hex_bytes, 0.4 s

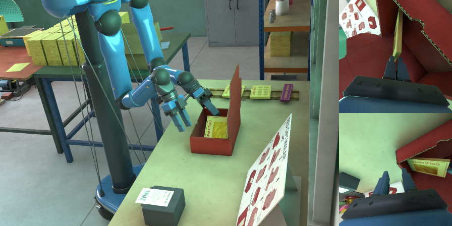R -36 790 1354, 33 91 -26, 62 0 79, 36. L 102 809 1470, 52 47 -71, 19 75 64, 10. Base. Camera 925, -6 47 88, 99 12 0

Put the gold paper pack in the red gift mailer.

8008008008008008009ED87088D8757CE7FD839625800800800
